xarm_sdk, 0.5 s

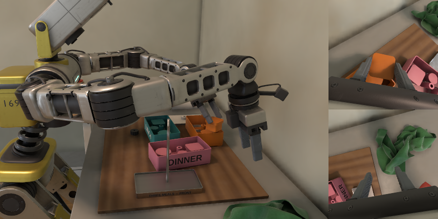R 574 -360 984, 25 0 -97, 0 -100 0, 56. L 610 27 914, 40 -50 -77, -77 -63 1, 54. Base. Camera 260 -951 1310, 15 93 -34, 99 -15 2
right.set_servo_cartesian([574.0, -360.4, 984.0, 180.0, -14.7, 0.0])
right.set_gripper_position(433)
left.set_servo_cartesian([610.0, 27.2, 914.2, 179.6, -39.7, -50.5])
left.set_gripper_position(421)
base.move(0.0, 0.0, 0.0)

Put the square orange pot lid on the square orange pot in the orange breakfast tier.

right.set_servo_cartesian([573.9, -360.4, 984.0, 179.9, -14.7, 0.0])
left.set_servo_cartesian([603.3, 109.7, 914.4, 179.7, -39.3, -71.6])
left.set_gripper_position(344)
base.move(0.1, 0.0, 0.0)
